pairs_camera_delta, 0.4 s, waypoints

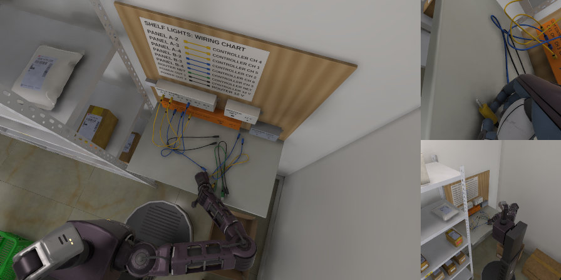R -35 204 1123, 21 20 96, -49 -82 28, 2, tips 15 28 90, 15 49 91, 5 37 57, -8 34 50, -18 34 45. Base. Camera 1977, 1 -33 -94

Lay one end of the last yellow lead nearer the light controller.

position x=+0 y=+0 z=+0 rotation rx=-0.1 ry=+0.0 rz=+0.0 grip=+4 thumb thumb_x=+0 thumb_y=-4 thumb_z=+0 index index_x=+0 index_y=+4 index_z=+0 middle middle_x=+0 middle_y=+0 middle_z=+0 ring ring_x=+0 ring_y=+0 ring_z=+0 little little_x=+0 little_y=+0 little_z=+0 | base forward=+0 left=+0 turn_left=+0.0
